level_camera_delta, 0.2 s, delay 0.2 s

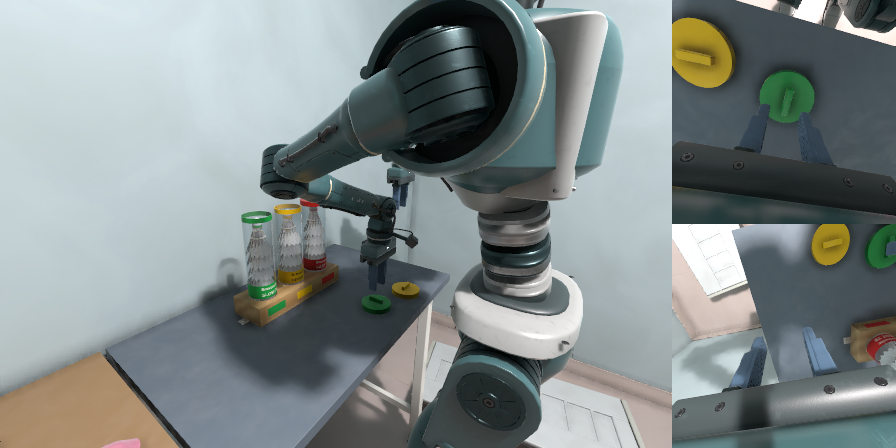R 208 226 976, -1 100 0, -59 -1 -81, 44. L 110 390 746, -1 100 0, -61 0 -80, 34. Base. Camera 461, 0 29 96, 100 0 0

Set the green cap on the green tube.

R500502489500518500490 L498543496500502500473
